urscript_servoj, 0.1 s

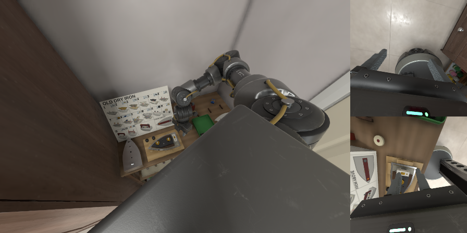R joints 69 48 -107 120 -67 -28 63, 355 -305 933, 0 0 -100, -100 -10 0, 37. L joints 0 4 129 38 3 -41 118, -57 451 570, 0 0 -100, 93 -36 0, 110. Torso joints 923. Base. Head -40 55. Camera 106 -46 1608, 44 -37 -82, -64 -77 0
servoj([1.2098, 0.8432, -1.8710, 2.0980, -1.1762, -0.4898, 1.0940]) # right
rq_move(168) # right
servoj([-0.0005, 0.0611, 2.2463, 0.6685, 0.0480, -0.7186, 2.0620]) # left
rq_move(0) # left
set_torso([0.923])
set_base([0.000, 0.000, 0.0000])
set_head([-0.6975, 0.9591])

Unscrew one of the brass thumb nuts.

servoj([1.1942, 0.7639, -1.8227, 2.0541, -1.2268, -0.4769, 1.6142]) # right
servoj([-0.0010, 0.0617, 2.2464, 0.6670, 0.0478, -0.7173, 2.0621]) # left
set_base([0.000, 0.000, 0.0005])
